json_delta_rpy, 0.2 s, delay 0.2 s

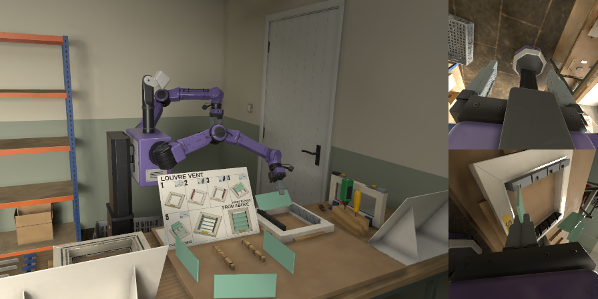R 620 -423 124, -14 -63 -76, 0 -77 64, 4. L 523 181 371, 0 0 -100, 0 -100 0, 94. Base. Camera -380 -1768 708, 43 87 -22, 90 -44 3

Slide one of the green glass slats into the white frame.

{"right": {"position": {"x": 0.3, "y": -5.3, "z": -7.4}, "grip": 0.00}}
